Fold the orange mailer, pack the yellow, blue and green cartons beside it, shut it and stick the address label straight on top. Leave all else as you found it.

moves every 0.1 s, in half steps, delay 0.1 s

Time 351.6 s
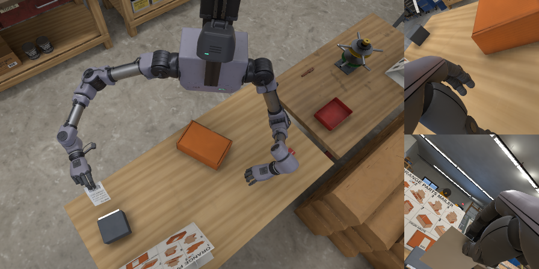C564 R386798326534564431529423443000t515543623i521555625m505554624r488543556l472540551e379762445 L579822348507600499600493505070t545481625i526393621m505399626r485403621l463410609e612808418

Lt501427455i503474481m500461483r496462482l494471479
Li502484486m500479486l495479483
Li501491492m500490491r499490491
Lt490493497i501496496m500493493r499494493
R508500498 L499500496t494497498m500495495l499497496
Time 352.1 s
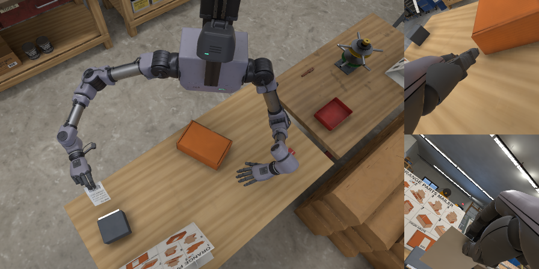C564 R386798326534564431529423443000t515543623i521555625m505554624r488543556l472540551e379762445 L579822348507600499600493505030t560399576i530357598m505351606r480359602l457382590e612808418

R543498483502496501500 L492500481499494504500i500498498l500499499
R582496467504492501500 L485498465498488507500t498499499i500498497r500499499
R602494457504492501500t500510496i499493497 L482498455497484509500l500499499
R606492456503492503500 L480498456497484509500l500500499
R602492459501492504500 L481500458497484509500
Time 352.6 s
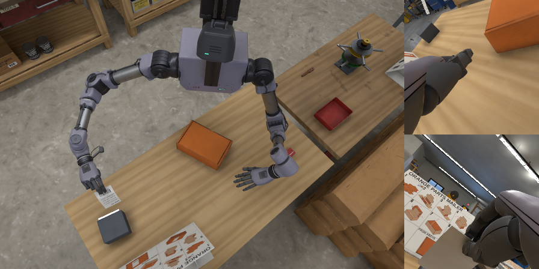C564 R404797318538567435533425442000t515543623i521554625m505554624r488543556l472540551e385776441 L575822341501600498599499514029t555396574i530359600m505347602r480355597l456381589e606809413

R602492459503492503500 L483500457497484509500
R602492457503492503500 L482498455497486509500l499497496
R602492457503492503500 L482498455496486507500
R600494457503492503500 L480500456495486510500
R598494458504492505500 L479500458495484510500
